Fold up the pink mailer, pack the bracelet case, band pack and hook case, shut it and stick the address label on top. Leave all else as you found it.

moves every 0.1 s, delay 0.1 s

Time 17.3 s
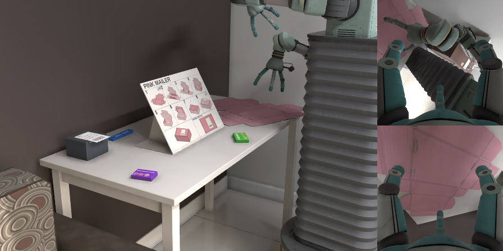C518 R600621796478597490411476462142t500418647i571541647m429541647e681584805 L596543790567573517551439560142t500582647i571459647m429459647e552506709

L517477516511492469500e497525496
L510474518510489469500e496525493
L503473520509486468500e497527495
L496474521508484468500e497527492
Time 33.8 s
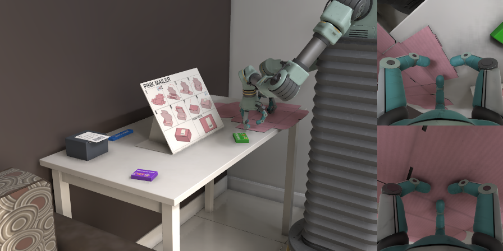C518 R598655796500600501448501415033t500472630i520512629m480512629e666582789 L568649725510598518450521416044t500530633i526485632m474485632e586587648

Rt500501502i502501502m498501502
Rt500499503i504503503m495502503
R502506497t500497504i506503504m494503504 L501501500
R502509497i506504504m494503504 L502506501
R502510497m494503504 L503511502
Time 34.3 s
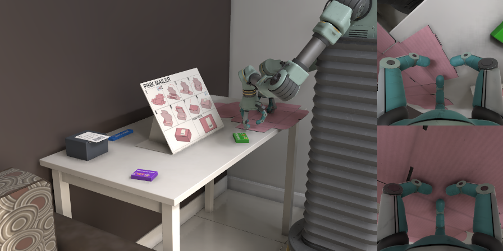C518 R597655796500600501448501414029t500475629i518510628m482511628e666582789 L568649725510598518449521416044t500530633i526485632m474485632e585587648

Rt500497504i506504504 L502512502
Rm494504504 L502509503
Rt500496504 L502504505
L504501506
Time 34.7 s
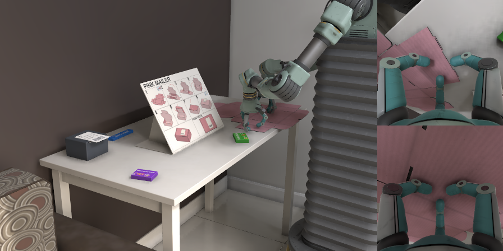C518 R597655796500600502448501415029t500474629i519510628m481511628e666582789 L568653725510598518450521416044t500530633i526485632m474485632e587588649

Rm493504504 L504499507
Ri507504505 L504499506
hold
R503510498 L502497503
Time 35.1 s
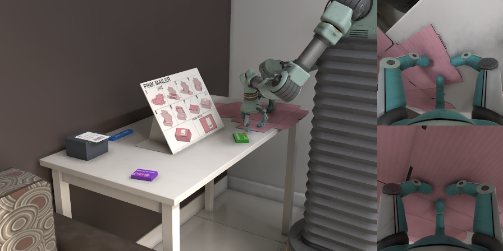C518 R597655796500600502448501415031t500474628i519510628m480511628e666582789 L569653727510598518450520416045t500531633i526485632m474485632e587589651

L501495502t500498499
L502491503
L502486503
L503482505t500497498
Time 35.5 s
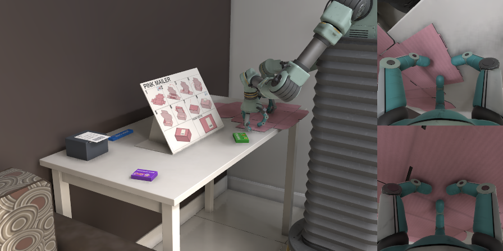C518 R597655796500600502448501415031t500474628i519510628m480511628e666582789 L570652727510598518450520416045t500532633i526485632m474485632e587588651

L504479507t500496498
L506478510t500495498
L508478512
L509479515t500494498e496499510
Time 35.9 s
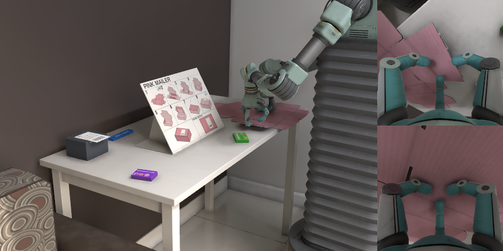C518 R597655796500600502448501415031t500474628i519510628m480511628e666582789 L570646728510598517450520416046t500533633i526485632m474485632e585587651

L510481517t500493498e498500512
L511485517
L510488516
L508492513t500494499
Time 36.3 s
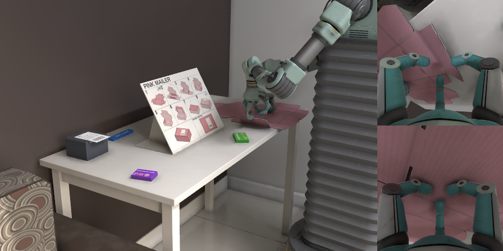C518 R597655796500600502448501415031t500474628i519510628m480511628e666583789 L573640732510598517450520416044t500531632i526485632m474485632e583586654

Lt500496500
L503499505t500497501
Lt500499502
Lt500501502
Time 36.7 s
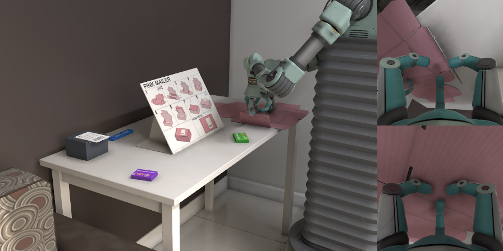C518 R597655796500600501448501415031t500474628i519510628m480511628e666582789 L574637735510598518450520416041t500526630i526485632m474485632e583586656

Lt500502503
Lt500502503
L496498501t500502503
L490495500t500502503
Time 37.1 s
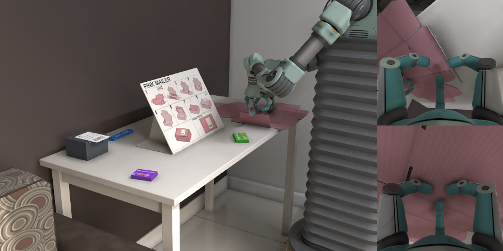C518 R597655796500600501448501415031t500474628i519510628m480511628e666582789 L574637735510598518450520416042t500527631i526485632m474485632e583586657

L478496510t500502502
L468499522t500501499
L463505535
L462510541
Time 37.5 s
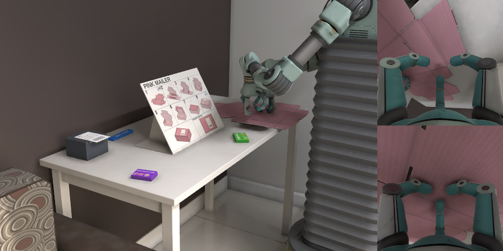C518 R597655796500600501448501415031t500474628i519510628m480511628e666583789 L568636737510598518449521416044t500530634i526485632m474485632e581584660

L470518539
L480524533
L491529526
L496530520
